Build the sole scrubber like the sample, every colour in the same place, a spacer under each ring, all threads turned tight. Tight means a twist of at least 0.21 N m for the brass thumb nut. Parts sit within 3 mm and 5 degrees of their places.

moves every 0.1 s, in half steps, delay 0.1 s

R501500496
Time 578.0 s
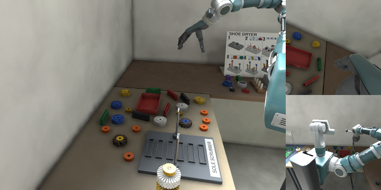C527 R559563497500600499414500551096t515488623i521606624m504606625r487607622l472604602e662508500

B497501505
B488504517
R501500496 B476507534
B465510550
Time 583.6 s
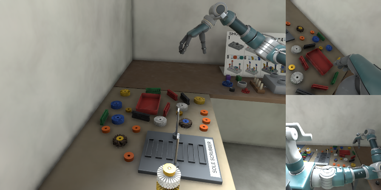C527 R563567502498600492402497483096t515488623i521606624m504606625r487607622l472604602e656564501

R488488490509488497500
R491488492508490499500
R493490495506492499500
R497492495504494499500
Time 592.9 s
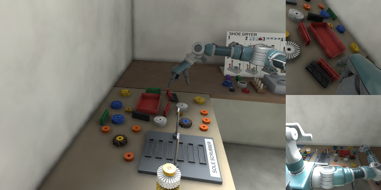C527 R551619514501600499404501473072t515488623i515605623m506544574r490540566l478539560e651572500

R500496498490526508500
R502494498486534512500
R503496496486534512500
R501496496486532510500
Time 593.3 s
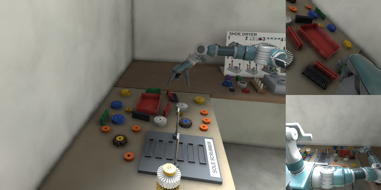C527 R551618514495600492401494491072t515488623i515605623m506544574r490540566l478539560e656570501

R501496496486532510500
R501496496488534510500
R501498496488534510500
R501500494486534510500
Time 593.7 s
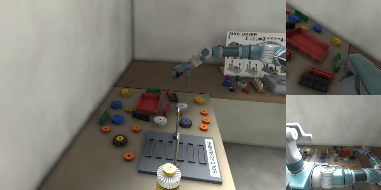C527 R551617514485598485402487516072t515488623i515605623m506544574r490540566l478539560e661567501

R501500494486534512500
R501500494488534512500
R501502494488532510500
R499502494486532510500
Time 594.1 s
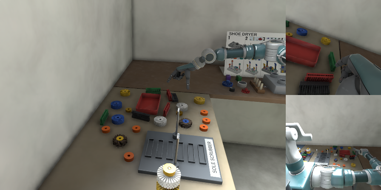C527 R550617513473594481410482541072t515488623i515605623m506544574r490540566l478539560e666565501

R499504494486534510500
R501506494486534510500
R501504494486534512500
R501504494486534512500
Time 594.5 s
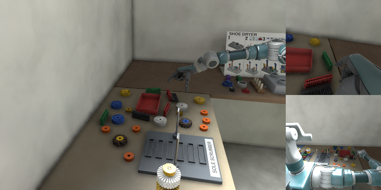C527 R549618512460589479426482565072t515488623i515605623m506544574r490540566l478539560e668563500

R499506492486534510500
R499506494486534510500
R499504494486534512500
R501506494488534512500
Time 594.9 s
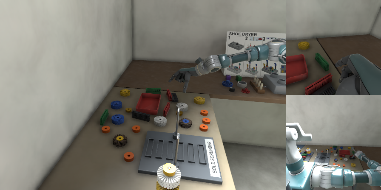C527 R549618511450584481443484581072t515488623i515605623m506544574r490540566l478539560e668563500

R501506492488534512500
R499506492486534510500
R499504494486534510500
R499506494486532512500
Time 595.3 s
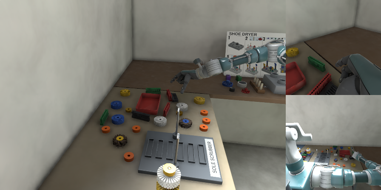C527 R548619510439579487466489593072t515488623i515605623m506544574r490540566l478539560e667565500

R501506492486532512500
R501506492486534510500
R499508492488532510500
R496512489493520507500
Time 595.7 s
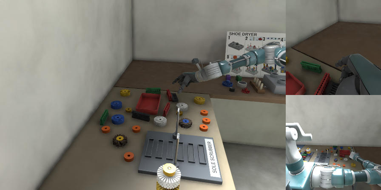C527 R548620509431572495490497599072t515488623i515605623m506544574r490540566l478539560e663568501

R494516487
R496510491500502500500
hold
hold
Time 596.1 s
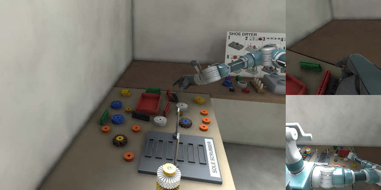C527 R546622508429571498496499600072t515488623i515605623m506544574r490540566l478539560e660570501

R502500498
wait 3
R501514494498500500500
R502528490
R500538490498498500500
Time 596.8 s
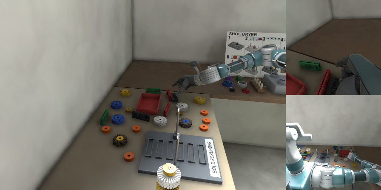C527 R546625507430571497496500600072t515488623i515605623m506544574r490540566l478539560e659571501

R501538492
R503536496
R500530498
R500520498
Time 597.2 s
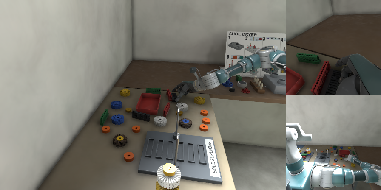C527 R546632506430571496495501600072t515488623i515605623m506544574r490540566l478539560e658573501

hold
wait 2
R502500498
Rt500505501i500488502
hold
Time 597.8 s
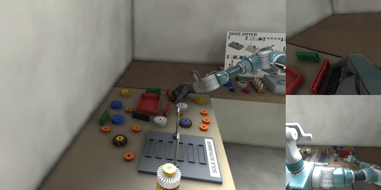C527 R546634506430571496495501600069t515489623i515602624m506544574r490540566l478539560e657574501

Rt500506501i500490501
Rt500503501i500498501
Rt500508502i500494501m500500499r500500499l500500499
Rt500513502i500488501m501500497r500500497l501500497
Rt500516502i500485501
Rm500500497r500500497l501501497
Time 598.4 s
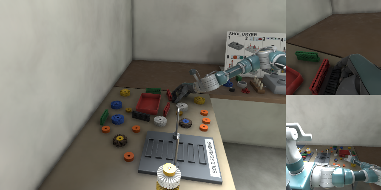C527 R546634506430571496495501600060t515494624i515595625m506544572r490540564l479539558e657574501

Rt500514502i501485501m500500497r500500497
Rt500513502m500500497l500500498
Rm500500497r500500497l500500498
hold
Rm500500497r500501497l500501498
hold
Rm500500497r500501498l500501498
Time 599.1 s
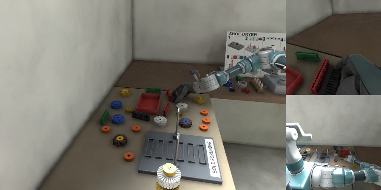C527 R546634506430571496495501600060t515494624i515595625m506544566r490541558l478541553e657574501

R501500496
hold
Rt501514502m500501498r500501499
R500500498
hold
R500500498500500498500r499501499
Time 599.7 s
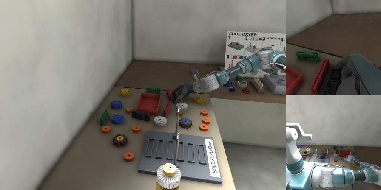C527 R546634506430571496495501600060t515494624i515595625m506545563r490542556l478541551e657574500

R502494498502498486500
R504490501507494473500
R506486501508492465500
R506488501509492463500
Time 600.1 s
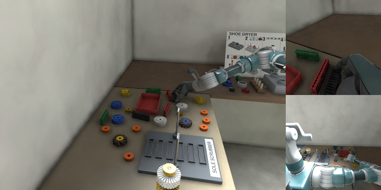C527 R547633506437578497494499600060t515494624i515595625m506545562r490542556l478541551e656574501

R506488501509492463500e476496500
R504488501511490463500
R504486503511490463500
R506490501511492461500
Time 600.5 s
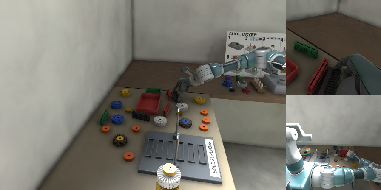C527 R548631507460592499486495599060t515494624i515595625m506545562r490542556l478541551e651574500

R506490501511492463500
R506490501509492463500
R506492503509492463500
R506492501511492463500
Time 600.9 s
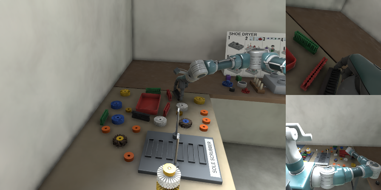C527 R550629508486599505479493597060t515494624i515594625m506545562r490542556l478541551e644575499

R506494501511492463500
R506496501511492463500
R506496501511492463500
R508496501511492463500
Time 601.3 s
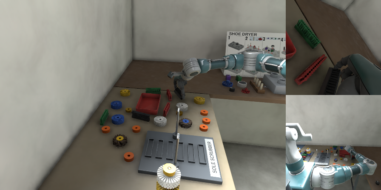C527 R553627509516598513470492595060t515494624i515594625m506545562r490542556l478541551e633577497

R508498503511490463500
R508502503509490463500
R508502501511492463500
R510502502511492463500
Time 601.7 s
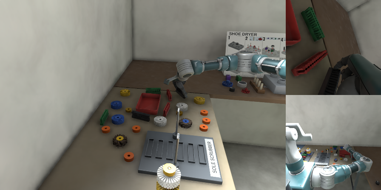C527 R555627511538590520462495593060t515494624i515594625m506545562r490542556l478541551e628577494

R510506502511492463500
R509508504510492465500e470496486
R513510504507494475500
R517508507505496485500
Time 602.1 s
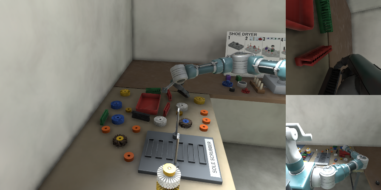C527 R557628512559575530456499590060t515494624i515594625m506545562r490542556l478541551e621578491

R515508505
hold
hold
hold
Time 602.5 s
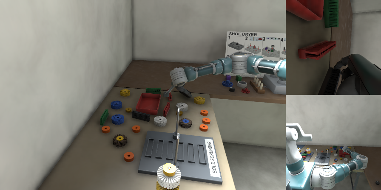C527 R560629513563570532455500589060t515494624i515594625m506545562r490542556l478541551e621578491

R500502498
R500506498
R502510498
R502512498
R502512498
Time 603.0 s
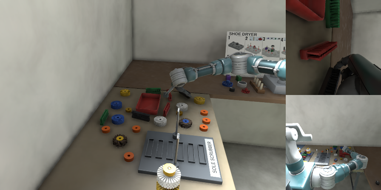C527 R560630513563571532455500589060t515494624i515594625m506545562r490542556l478541551e621578491

R500512498
R502512498
R503512496
R502500498
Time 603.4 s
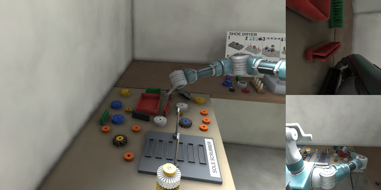C527 R559632513563571532455500589060t515494624i514595625m506545562r490542556l478541551e620579491

Rt503513502r500501500
hold
R502500498
hold
hold
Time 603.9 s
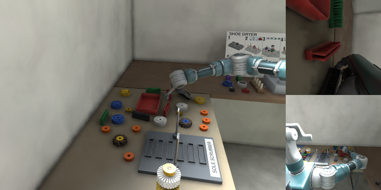C527 R560632513563571532455500589060t516494624i515595625m506545562r490543556l478541551e620579491

R500500498500502500500t500508502i500490501
Rt500502500i500498500
R502500498502502502500t500499500i500501500
Rt500499500i500502500
Rt500499500i500502500
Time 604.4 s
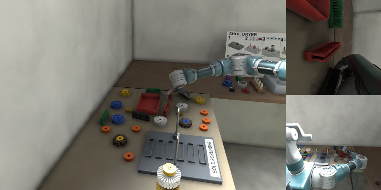C527 R559632513563571532456499590062t515493624i515596625m506545562r490543556l478541551e620579491

R500498498t500498500i500502500
R500492498t500496499i500507499m500499503r500499502l500499501
R500484498m500499506r500500504l500499504
R502474498t500499500m500500507r500499504l500499503
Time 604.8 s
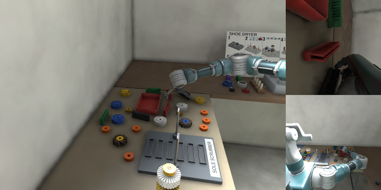C527 R559631513563571532456499590068t515490624i515601625m506545563r490543557l478541552e620579491

R502470498t500501500m500500506l501499505
R502478498m500500505r500497504l501499504
Rm500499504r500498504l501499504
Rr500499504
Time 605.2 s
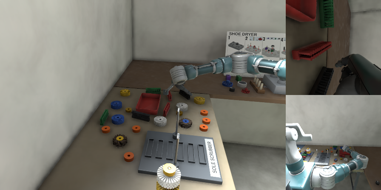C527 R560626514563571532456499590070t515489623i515605624m506544571r490541561l478539557e621577492

hold
Rr500500502
hold
R503500496
hold
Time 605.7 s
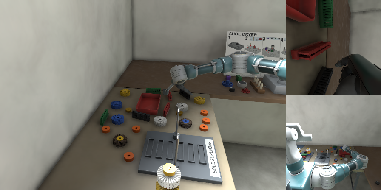C527 R560626514563571532456499590069t515489623i515605624m506543574r490540566l479539559e621577492

R503500496
hold
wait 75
R500482498
R500466498
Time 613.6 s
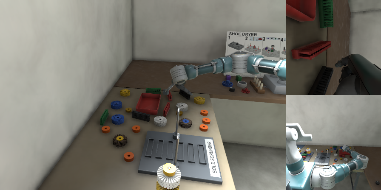C527 R560626513563571532456499590069t515489623i515605624m506543574r490540566l479539559e621577492

R502472498500500500500
hold
R502498498
hold
hold
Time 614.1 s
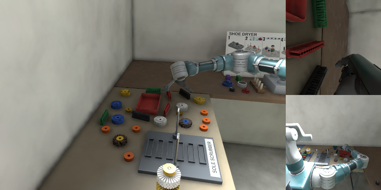C527 R560621513563571532456499590069t515489623i515605624m506543574r490540566l479539559e621576492

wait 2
Rm500500501
Ri502500500m499501508
Rt500499500i505501500m499508528
Ri507501500m499535545
Ri507501500m501557539
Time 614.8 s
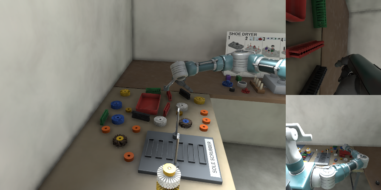C527 R560621513563571532456499590070t515489623i517605624m505544586r490540566l479539559e621576492

Ri502501500m501545521
Ri502500500m500527503
Rt500499500m500513500
hold
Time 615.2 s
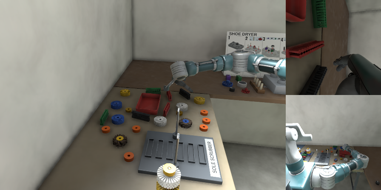C527 R560621513563571532456499590096t515488623i523606624m506600625r490540566l479539559e621576492

hold
R503500496493486503500t500505501i500491501m500494500
R502498498485472505500t500511502i500486502m500488500
R506496499481466507500t500514501i500485501m500488500
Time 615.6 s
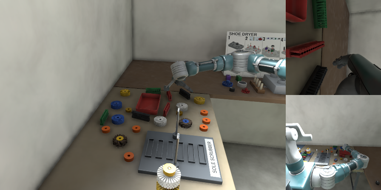C527 R559621513561572533452500588096t515488623i524603625m506605625r490540566l479539559e623576493

R504496499481466507500t500511501i500488500m500488500
R504498499482466507500i500490500m500488500
R504498501482466507500i500489500m500488500
R504498501481466507500t500502498i500488500m500488500
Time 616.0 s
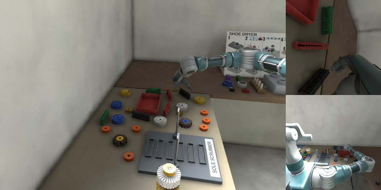C527 R560621513549579536432509573067t515504626i524585626m506588625r490540566l479539559e634573497

R504496501481466507500t500507499i500495500m500489500
R504496499481466507500t500509500i500496500m500495500
R504498499481468507500t500511500m500496500
R502498500481468507500t500511500
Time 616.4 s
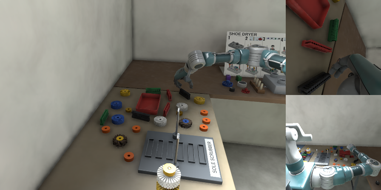C527 R560620514537586536416515552050t515510625i524575626m506575626r490540566l479539559e644571500

R504498501482466507500t500502499i500497499m500497499r500500499
R504496501482466507500t499500500i500499500m501500500r500501500
R504496501481466507500t500501500
R504498503481466507500t500507500i500498500m500498500r500500499
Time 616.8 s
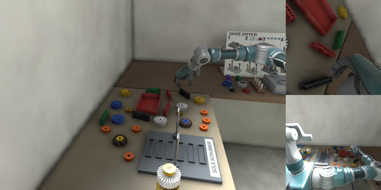C527 R560620514525592531405516527040t515517624i524572625m506572625r490540566l479539559e653569501

R504498503481466507500t500503500i500501500m499500500r500499500
R504498503481466507500t500502500i500501500m500501500
R504498501482466507500r500500501
R504498501482466507500
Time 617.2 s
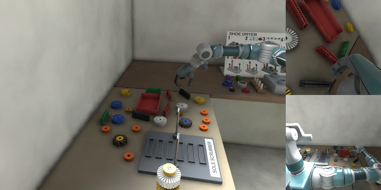C527 R560620514514596522401514501036t515521624i524572625m506572625r490540566l479539559e659567501

R502498500481466507500
R502498502481466507500
R502498502481466507500
R502498500481466507500
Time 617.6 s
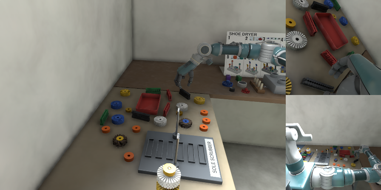C527 R560619515505599511404508475037t515521625i524573625m507573625r490540566l479539559e660567501

R502498500482468507500
R501492506489480504500
R500488510
R499490506500498500500
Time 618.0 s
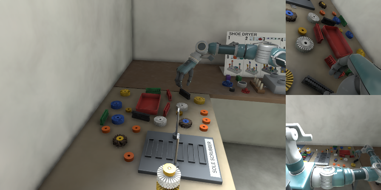C527 R559618516500600500411500455037t515521625i524573625m507573625r490540566l479539559e656569501

hold
hold
hold
R510514490500502500500t500505500i500495500m500495500
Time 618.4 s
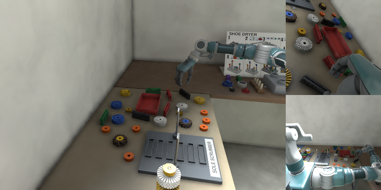C527 R559617517500600500411500454037t515521625i524573625m507573625r490540566l479539559e655569501

R516528480500504500500
R518536481502504500500t500505500i500494500m500495500
R513538484t500505500i500495500m500495500
R508536489i500495500m500495500
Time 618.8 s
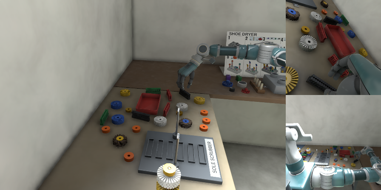C527 R562624514500600500410500456024t516527625i524566626m507567625r490540566l479539559e659568501

R503530494t499504500i500494500m500495500
R500520498t499504500i500494500m500495500
R502512498t500505500i500494500m500495500
Rt500505500i500494500m500494500
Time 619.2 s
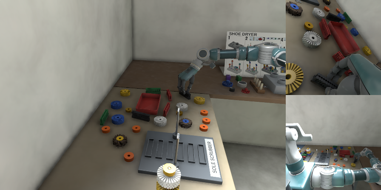C527 R562628513500600500410500456014t515531625i524560626m507561626r490540566l479539559e659569501

R503502496t500502499i499498499m500499499
Rt501507497i499496498m499497498r500500499
Rt502513495i498494497m499496497r500500497l500500498
Rt502516495i499493497m499494497l501500497
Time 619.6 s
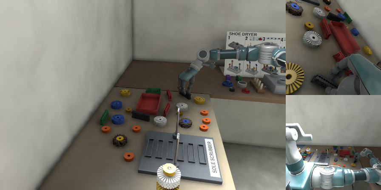C527 R562629513500600500410500456012t515532624i524558625m506559625r490540565l479539559e659569501

Rr500500497
R500496498i499492498r500500497l501501497
R500474498500502500500r500500497
R501448492500504498500r500500497l500500498
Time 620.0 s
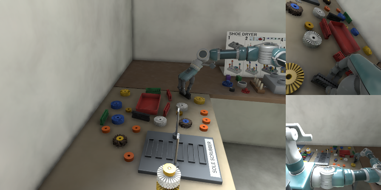C527 R562628513500600500410500456011t515533624i524559626m506559625r490540562l479540555e659569501

R499430469501508496500i498492497r500500497l500500498
R496426442503512494500
R494442418503514494500m500494498r500501498l500501498
R493462401503514494500
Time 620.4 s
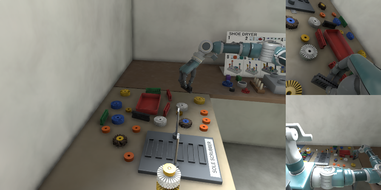C527 R561613503504600502407504464011t515533624i524558626m506559625r490540558l479540553e662566501

R491478393501514494500
R491486391501514492500r500501499l500501499
R491490393501516492500
R491490393501516494500
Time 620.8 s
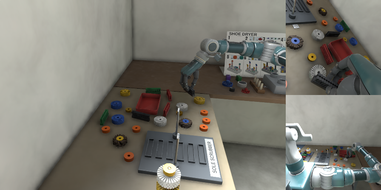C527 R559609480509600503404509474011t515533624i524558626m506559625r490541557l478541551e658567501

R491490391501514494500t501514496r499501499
R491488391503514494500e441498498
R491490391503516494500e432492494
R491490391501516494500
